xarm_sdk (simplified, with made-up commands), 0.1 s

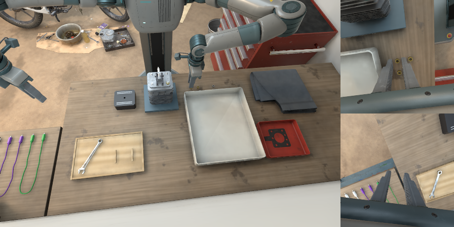R 559 -510 227, 0 0 -100, 52 85 0, 33. L 433 152 47, 0 0 -100, -100 2 0, 23. Base. Camera 973 -44 813, -43 7 -90, 12 99 2
right.set_servo_cartesian([558.7, -510.4, 226.5, -179.9, 0.1, 148.7])
right.set_gripper_position(220)
left.set_servo_cartesian([432.8, 151.7, 47.5, -179.8, 0.2, -91.2])
left.set_gripper_position(154)
base.move(0.0, 0.0, 0.0)

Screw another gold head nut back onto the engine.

right.set_servo_cartesian([558.9, -510.3, 226.4, -179.9, 0.1, 148.7])
left.set_servo_cartesian([433.0, 152.0, 20.8, -179.8, 0.2, -91.3])
base.move(0.0, -0.2, 0.0)
